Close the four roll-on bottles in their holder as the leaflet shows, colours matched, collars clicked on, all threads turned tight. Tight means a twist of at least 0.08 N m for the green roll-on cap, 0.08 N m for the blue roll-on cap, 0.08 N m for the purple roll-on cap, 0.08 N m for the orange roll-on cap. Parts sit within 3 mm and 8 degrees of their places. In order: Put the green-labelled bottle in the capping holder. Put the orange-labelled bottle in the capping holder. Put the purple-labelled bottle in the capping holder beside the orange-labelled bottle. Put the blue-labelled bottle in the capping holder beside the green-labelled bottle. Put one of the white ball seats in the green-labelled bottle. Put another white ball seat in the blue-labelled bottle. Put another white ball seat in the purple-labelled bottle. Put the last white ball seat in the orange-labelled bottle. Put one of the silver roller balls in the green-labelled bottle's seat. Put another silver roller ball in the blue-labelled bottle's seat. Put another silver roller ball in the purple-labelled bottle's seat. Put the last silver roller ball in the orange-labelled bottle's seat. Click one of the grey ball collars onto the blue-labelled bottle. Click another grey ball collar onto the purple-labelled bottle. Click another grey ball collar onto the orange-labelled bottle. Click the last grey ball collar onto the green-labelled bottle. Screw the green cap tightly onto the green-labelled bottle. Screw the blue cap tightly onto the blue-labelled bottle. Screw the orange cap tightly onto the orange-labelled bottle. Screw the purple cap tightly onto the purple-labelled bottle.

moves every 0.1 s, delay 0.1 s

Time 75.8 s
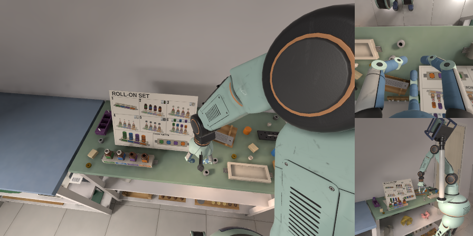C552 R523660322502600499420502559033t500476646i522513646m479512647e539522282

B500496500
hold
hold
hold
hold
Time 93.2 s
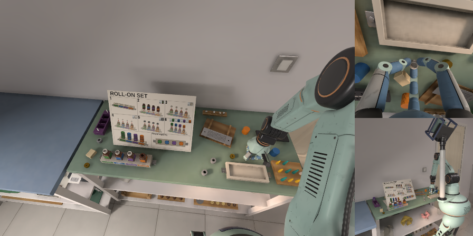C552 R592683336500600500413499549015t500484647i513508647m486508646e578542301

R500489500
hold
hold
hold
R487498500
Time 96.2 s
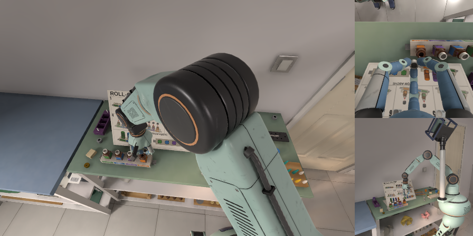C552 R462659330501600500419501558015t500485647i514508647m487508647e510537285

R492511500
R498504500
hold
hold
R500505501
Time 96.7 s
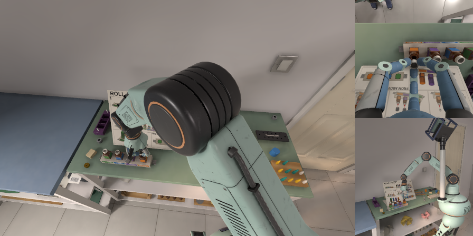C552 R459663330500600500419500559015t500485647i514508647m487508647e506541286

R500510501500500499500
R500511501
R500509500
R500509500
R500508500
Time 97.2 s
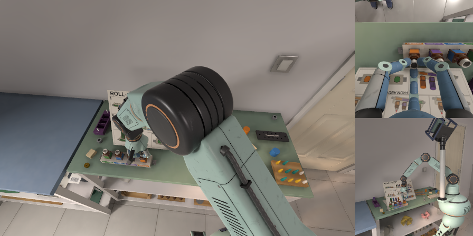C552 R459668330501600500419501559015t500485647i514508647m487508647e504544288

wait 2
Rt500503499i495497498m505498498
Rt500501499i498499499m502499499
Rt500499500i501501500m499501500
Rt500497500i503502500m497502500
Rt500495500i505503500m495503500
R500501500t500491500i508504500m492505500
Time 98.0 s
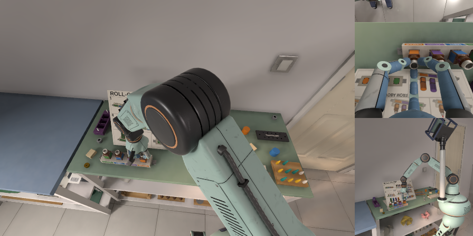C552 R459669330501600500419500559019t500482647i515509647m485509647e504545288

Rt500493500i506503500m494504500
Rt500496500m496502500
Ri501500500
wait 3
R500491500
R500482500
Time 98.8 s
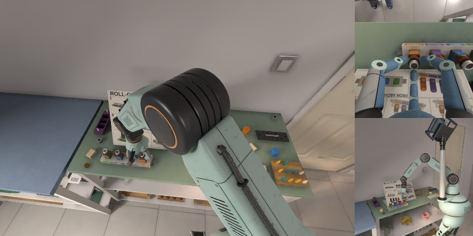C552 R459669330501600500419500559034t500475647i522512647m478512647e504545288

R500475500
R500473500
R500475500
R500482500
R500490500
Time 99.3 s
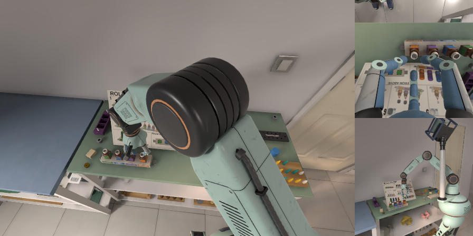C552 R459657330500600500419500559034t500475647i522512647m478512647e508538285

hold
hold
hold
Rt500497501i502502501m498501501
Rt500484504i514508504m486508504
Rt500465505i532519504m468518504
